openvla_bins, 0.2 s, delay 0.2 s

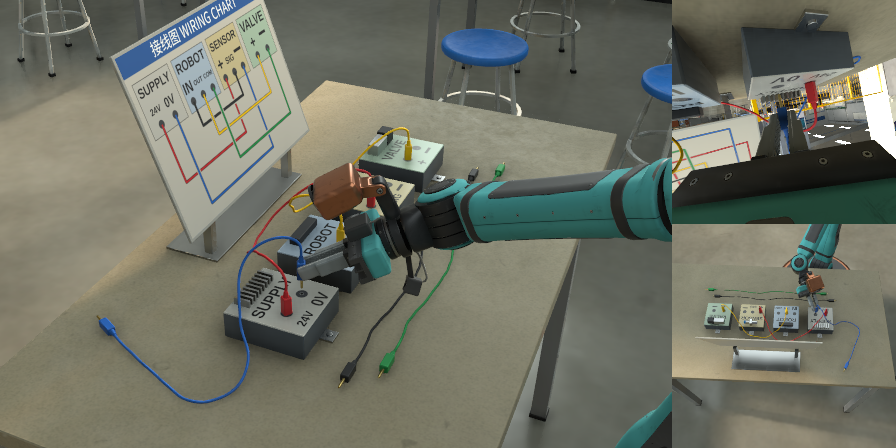R -42 64 1269, -91 35 21, 2 54 -84, 12. Camera 835, 1 -84 -54

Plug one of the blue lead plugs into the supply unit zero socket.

128 132 130 128 128 128 0
